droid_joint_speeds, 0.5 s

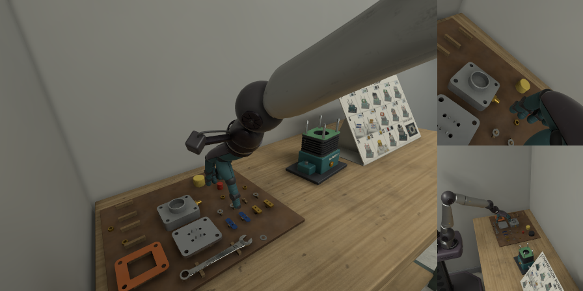R joints 19 14 35 108 -30 27 33, 539 98 130, -1 1 -100, 100 5 -1, 96, tips 15 -8 124, 21 102 125, 4 102 125, -13 103 121, -28 102 104. Torso joints 594. Base. Camera 177 278 417, 82 -41 -40, -48 -87 -9

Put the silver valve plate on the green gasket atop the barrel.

[-0.39, 0.10, -0.07, -0.02, -0.45, 0.12, 0.65, 0.00, 0.000, 0.000, 0.000, 0.000, 0.000, 0.000, 0.000, 0.000, 0.000, 0.000, 0.000, 0.000, 0.000, 0.000, 0.000, 0.000, 0.000, 0.000, 0.000]
